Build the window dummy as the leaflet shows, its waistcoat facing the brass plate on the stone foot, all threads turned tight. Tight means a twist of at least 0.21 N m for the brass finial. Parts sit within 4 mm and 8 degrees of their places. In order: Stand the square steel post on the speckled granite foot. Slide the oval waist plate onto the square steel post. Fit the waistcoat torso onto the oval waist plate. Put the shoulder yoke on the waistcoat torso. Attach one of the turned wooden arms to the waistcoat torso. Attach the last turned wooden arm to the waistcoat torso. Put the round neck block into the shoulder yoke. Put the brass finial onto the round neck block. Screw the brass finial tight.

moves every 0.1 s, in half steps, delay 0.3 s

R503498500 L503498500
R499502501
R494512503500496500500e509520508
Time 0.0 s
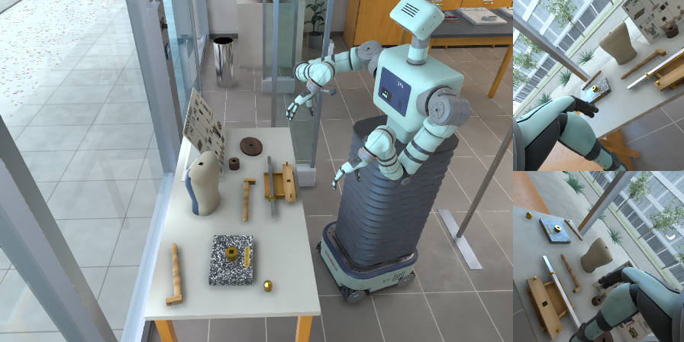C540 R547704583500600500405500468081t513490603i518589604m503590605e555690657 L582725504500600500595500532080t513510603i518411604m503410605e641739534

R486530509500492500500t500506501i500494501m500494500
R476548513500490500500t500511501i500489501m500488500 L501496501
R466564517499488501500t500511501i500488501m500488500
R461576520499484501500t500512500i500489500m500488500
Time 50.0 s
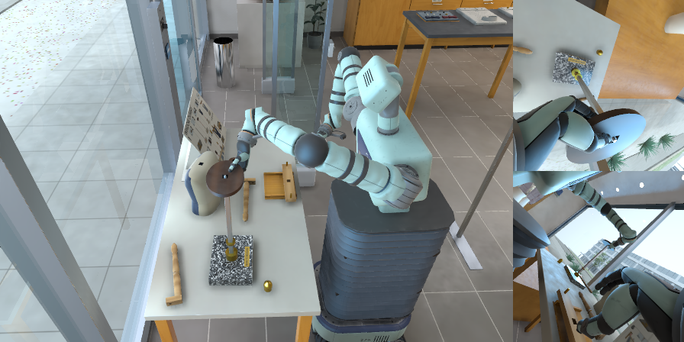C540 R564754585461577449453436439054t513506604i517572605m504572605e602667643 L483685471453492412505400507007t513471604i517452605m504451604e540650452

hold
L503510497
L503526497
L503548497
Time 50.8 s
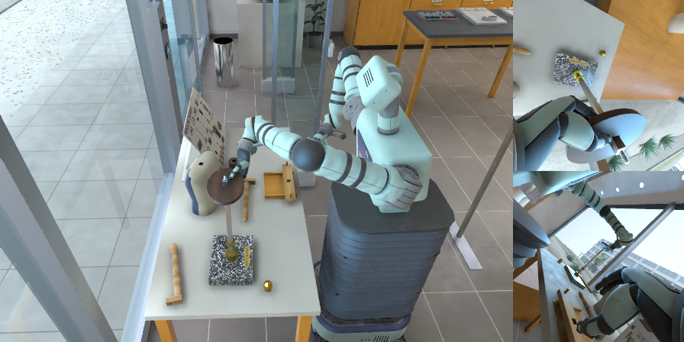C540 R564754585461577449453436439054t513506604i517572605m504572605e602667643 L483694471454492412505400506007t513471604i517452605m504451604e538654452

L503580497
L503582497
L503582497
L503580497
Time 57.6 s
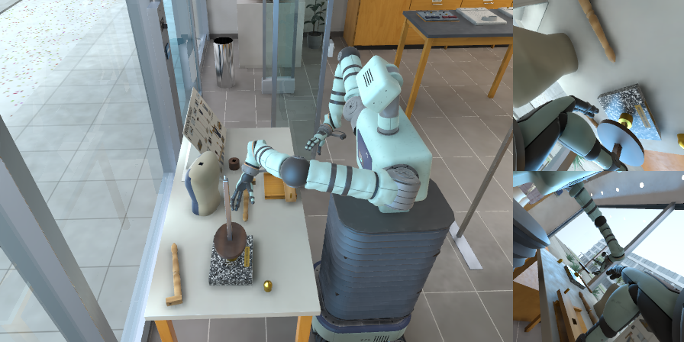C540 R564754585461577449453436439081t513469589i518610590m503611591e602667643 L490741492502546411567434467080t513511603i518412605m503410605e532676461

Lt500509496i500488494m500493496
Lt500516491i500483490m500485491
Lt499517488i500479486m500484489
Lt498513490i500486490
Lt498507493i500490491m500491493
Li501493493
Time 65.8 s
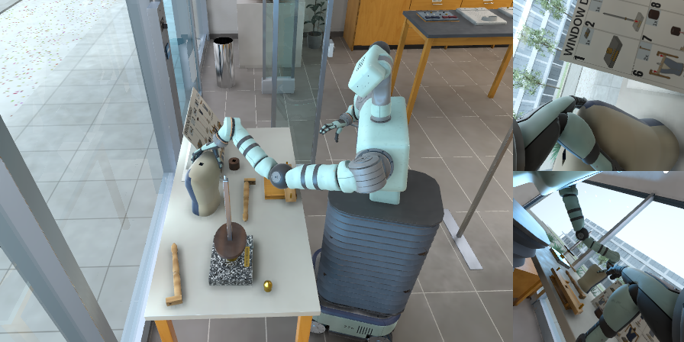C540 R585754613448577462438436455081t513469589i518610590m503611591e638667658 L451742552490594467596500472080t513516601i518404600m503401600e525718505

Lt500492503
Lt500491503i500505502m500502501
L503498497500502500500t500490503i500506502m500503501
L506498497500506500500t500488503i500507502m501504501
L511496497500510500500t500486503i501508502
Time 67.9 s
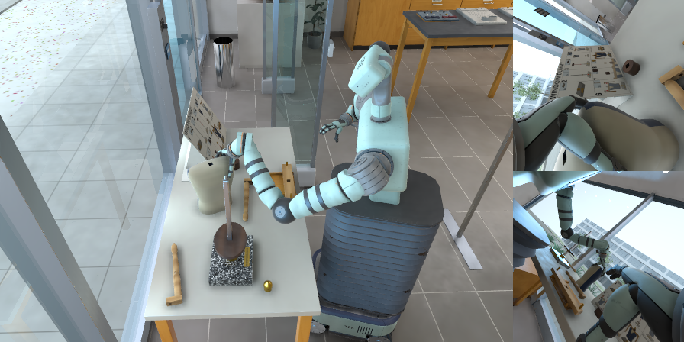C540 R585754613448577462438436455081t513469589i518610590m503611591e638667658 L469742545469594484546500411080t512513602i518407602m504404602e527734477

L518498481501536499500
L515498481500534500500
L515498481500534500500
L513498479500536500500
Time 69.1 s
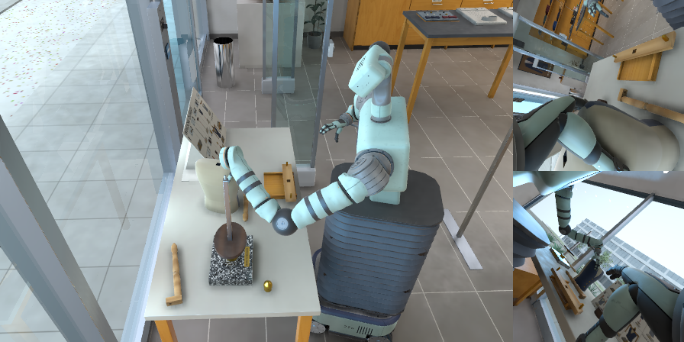C540 R585754613448577462438436455081t513469589i518610590m503611591e638667658 L476742535468594511466500406080t515513602i517407602m502405602e526732464

L491498486501536499500
L490498487500536500500
L489498489500536500500
L489498489501536499500
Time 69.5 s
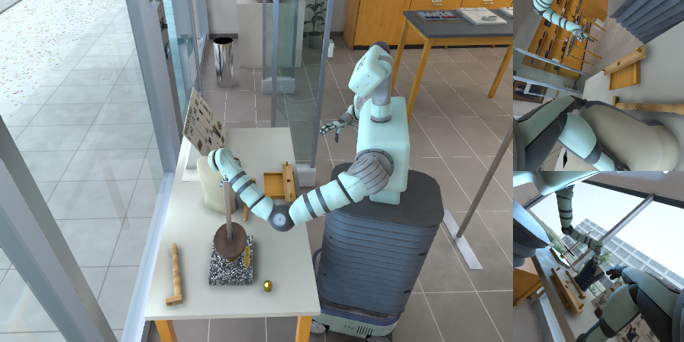C540 R585754613448577462438436455081t513469589i518610590m503611591e638667658 L474742532472594519443500418080t516513602i517407602m503405602e524727465

L489498489501538499500
L489498489500536500500t495482503m501507502
L489498492500532500500
L490498493500528500500
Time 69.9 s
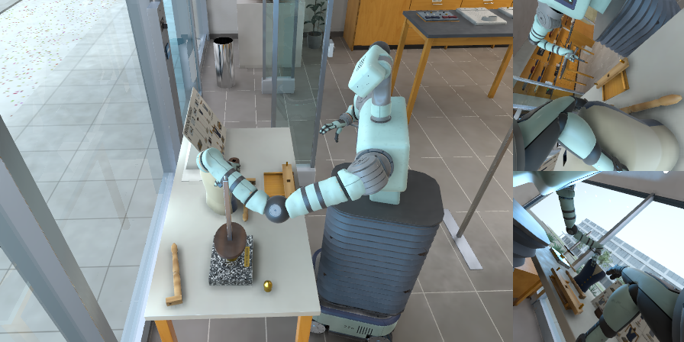C540 R585754613448577462438436455081t513469589i518610590m503611591e638667658 L471742529479594527421500439080t514513602i518407602m503404602e519719470

L494498494500520500500
L499498496500512500500
hold
Lt499488502i501507502m500505501
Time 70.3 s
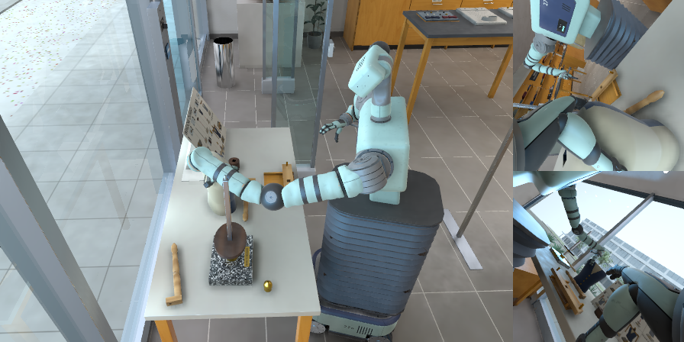C540 R585754613448577462438436455081t513469589i518610590m503611591e638667658 L469742528485594531410500456080t512513602i518407602m503404602e516713475

Lt501497501i500502501m500501501
Lt502501500i500499500m500499500
Lt502502499i500499499m500499499
Lt501502499i500498498m500498498
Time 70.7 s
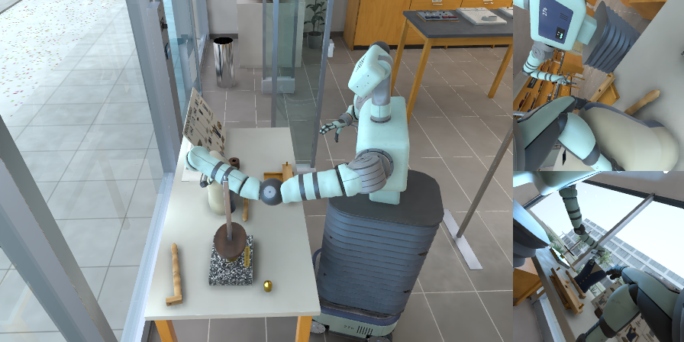C540 R585754613448577462438436455081t513469589i518610590m503611591e638667658 L468742528487594532408500461080t510513602i518407602m503404602e516711477

Lt501502499i500497498m500497498
Lt499506497i500492495m500493495
Lt502511494i500490494m500492494
Lm500494496
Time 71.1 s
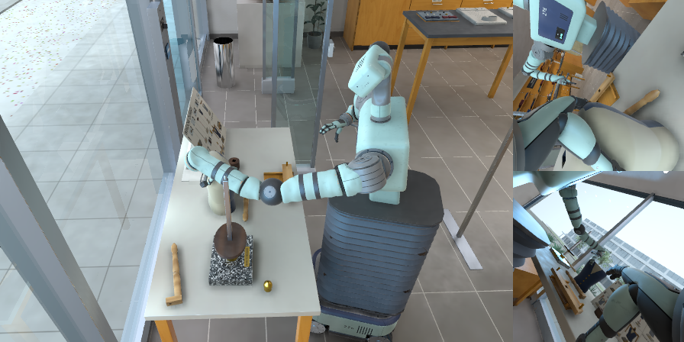C540 R585754613448577462438436455081t513469589i518610590m503611591e638667658 L469742528487594532408500461080t512515601i518406601m503403601e516711477

Lt500506495i500496497m500497498
hold
Lt499501498
hold
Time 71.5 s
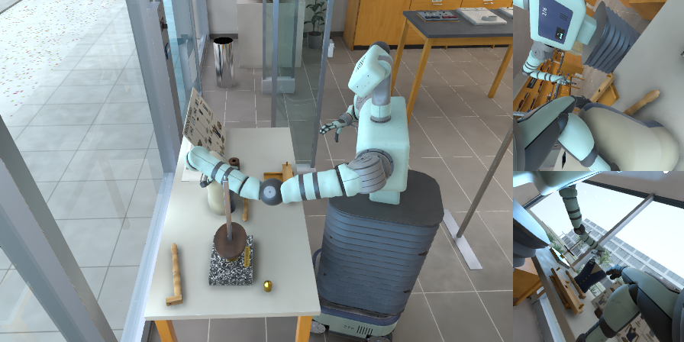C540 R585754613448577462438436455081t513469589i518610590m503611591e638667658 L469742528487594532408500461080t513524596i518396595m503395596e516711477

hold
L503490494
L504480493
L507466487
L510456484
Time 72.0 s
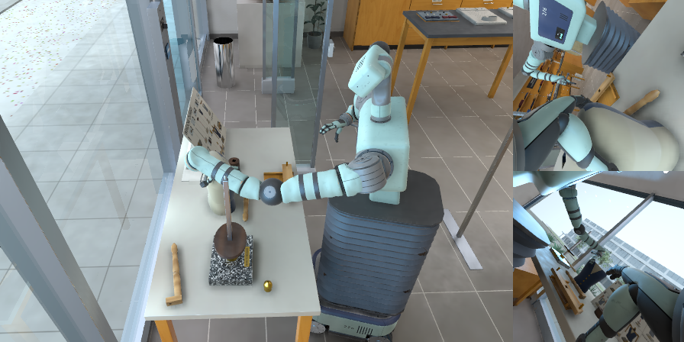C540 R585754613448577462438436455081t513469589i518610590m503611591e638667658 L469742528487594532408500461080t512527593i518395594m503394595e516711477

L518450487500498500500
L528450497501492496500
L543458514503486491500
L555466529503480489500
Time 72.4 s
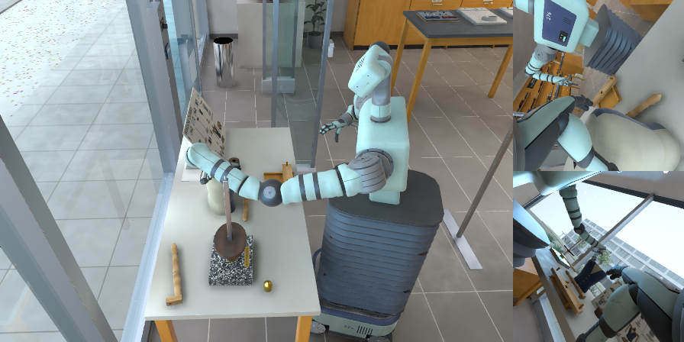C540 R585754613448577462438436455081t513469589i518610590m503611591e638667658 L469736526487594531408500461080t512527593i518395594m503394595e515709473

L567476540504474487500
L574480544504470487500e518548487
L577482542504468484500
L575482535505468483500
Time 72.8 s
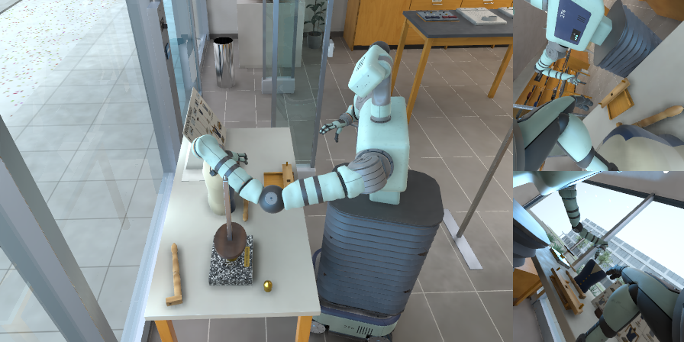C540 R585754613448577462438436455081t513469589i518610590m503611591e638667658 L478727529488594531413504452080t512527593i518395594m503394595e516710467

L571482525507468482500
L568482516507470482500
L565482508507470482500
L562482502507470479500e521530479
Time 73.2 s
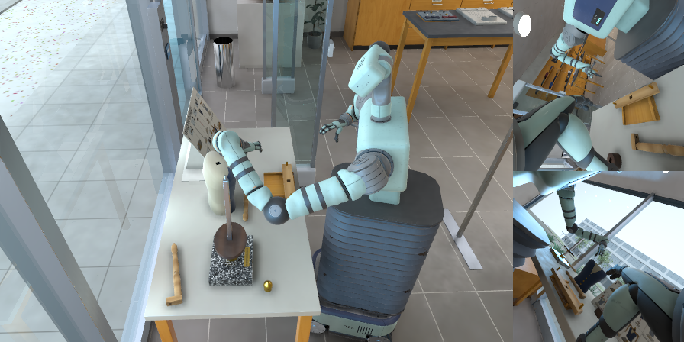C540 R585754613448577462438436455081t513469589i518610590m503611591e638667658 L494723538490595530427514433080t512527593i518395594m503394595e520720463

L558480492507472479500e521528476
L554478485508474480500
L549480478508476480500
L544478473508476477500
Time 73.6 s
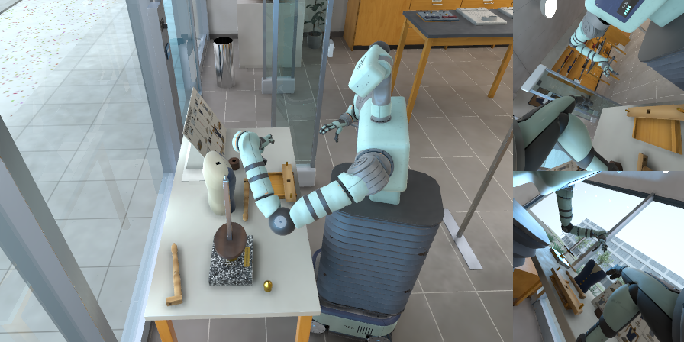C540 R585754613448577462438436455081t513469589i518610590m503611591e638667658 L510719540497594533451527417080t512527593i518395594m503394595e525727456

L538478467508476477500
L534478463511476477500
L525476457511478477500
L514474455512480476500e534514460
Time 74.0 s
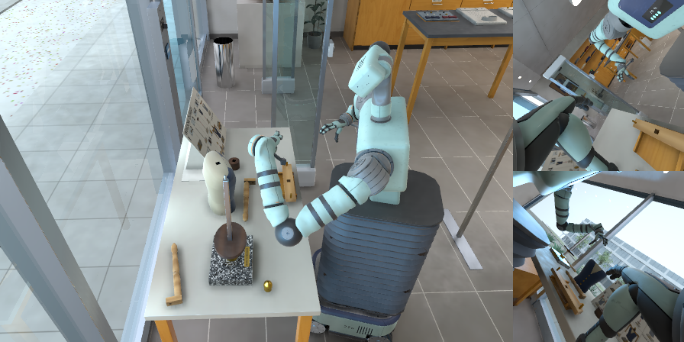C540 R585754613448577462438436455081t513469589i518610590m503611591e638667658 L519715537503593538470537412080t512527593i518395594m503394595e529730449

L501472456515482476500e534516469
L485472461515484476500e528512474
L469472469518486476500
L455472481520488477500
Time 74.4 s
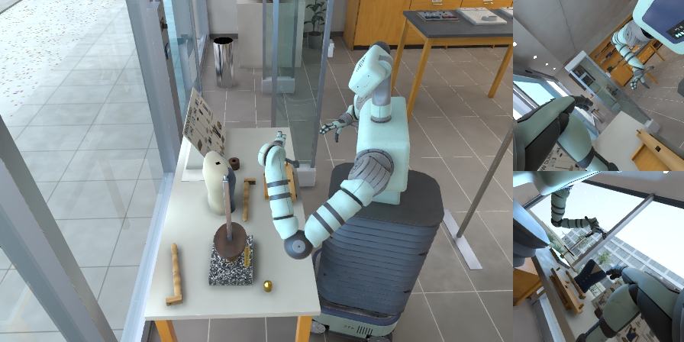C540 R585754613448577462438436455081t513469589i518610590m503611591e638667658 L525710528511588547493547412080t512527593i518395594m503394595e536733439

L446476492517492480500
L446478501515494484500
L459484505513496490500
L473488505507498496500
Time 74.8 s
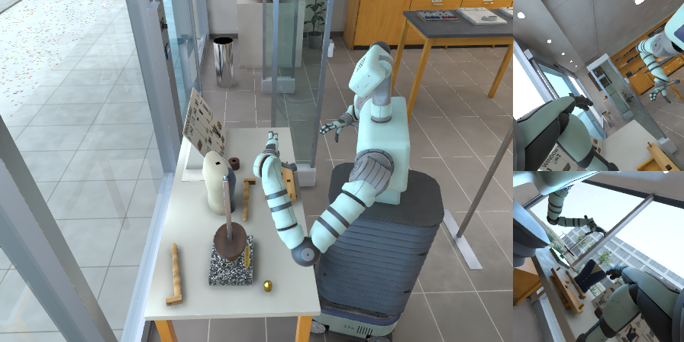C540 R585754613448577462438436455081t513469589i518610590m503611591e638667658 L519704522521578559512558420080t512527593i518395594m503394595e541735436

hold
L499496499
L501498499
hold
